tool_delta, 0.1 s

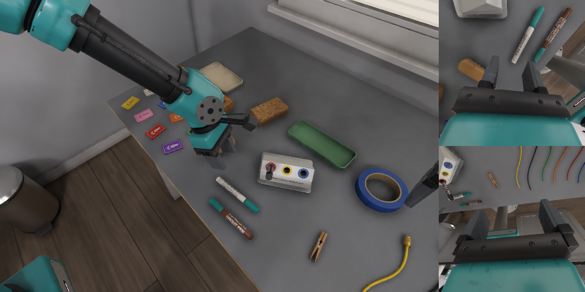R 267 302 102, 0 100 0, 67 0 -74, 94. L -27 499 347, 29 94 -20, -45 -6 -89, 46. Camera 600, -6 79 60, 100 7 0

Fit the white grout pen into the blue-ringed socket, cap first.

L500513530497504518495
